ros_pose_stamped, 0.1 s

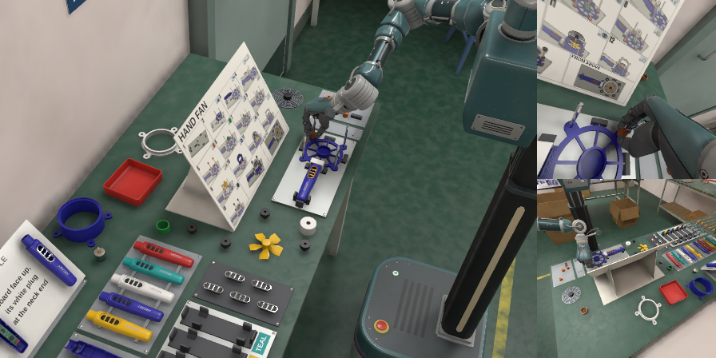R 468 -84 786, 4 2 -100, 94 -35 3, 7, tips 15 34 124, 25 56 126, 6 57 125, -10 41 59, -21 40 53. Base. Camera 194 1232 1963, 20 -67 -72, -94 -34 5
pose: {position: {x: 0.4685, y: -0.0843, z: 0.7858}, orientation: {x: 0.821, y: 0.570, z: 0.024, w: 0.002}}
gripper: {position: 0.0073}
thumb: {thumb_x: 0.0151, thumb_y: 0.0340, thumb_z: 0.1242}
index: {index_x: 0.0245, index_y: 0.0559, index_z: 0.1260}
middle: {middle_x: 0.0065, middle_y: 0.0567, middle_z: 0.1254}
ring: {ring_x: -0.0102, ring_y: 0.0412, ring_z: 0.0586}
little: {little_x: -0.0215, little_y: 0.0403, little_z: 0.0533}
base: {forward: 0.0000, left: 0.0000, turn_left: 0.000}

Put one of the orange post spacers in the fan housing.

pose: {position: {x: 0.4686, y: -0.0843, z: 0.7829}, orientation: {x: 0.821, y: 0.571, z: 0.024, w: 0.002}}
gripper: {position: 0.0000}
thumb: {thumb_x: 0.0156, thumb_y: 0.0409, thumb_z: 0.1225}
index: {index_x: 0.0233, index_y: 0.0512, index_z: 0.1245}
middle: {middle_x: 0.0062, middle_y: 0.0546, middle_z: 0.1241}
ring: {ring_x: -0.0105, ring_y: 0.0415, ring_z: 0.0583}
little: {little_x: -0.0210, little_y: 0.0403, little_z: 0.0533}
base: {forward: 0.0000, left: -0.0001, turn_left: 0.000}
